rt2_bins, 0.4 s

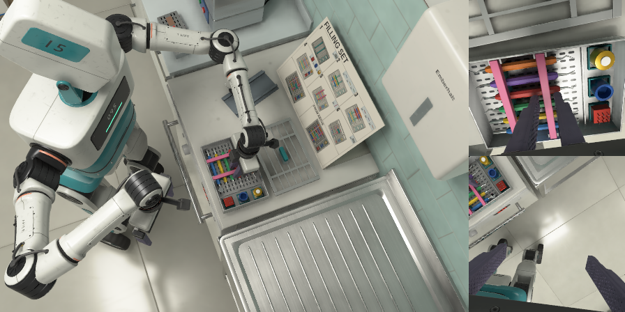R 376 -213 345, 0 0 -100, 0 -100 0, 128. L 488 83 41, -14 -12 -98, 65 -76 0, 24. Base. Camera 632 -430 1576, -10 34 -93, 93 36 3

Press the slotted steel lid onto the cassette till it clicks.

0 128 128 128 128 128 128 0 140 138 150 130 124 94 207 128 128 128
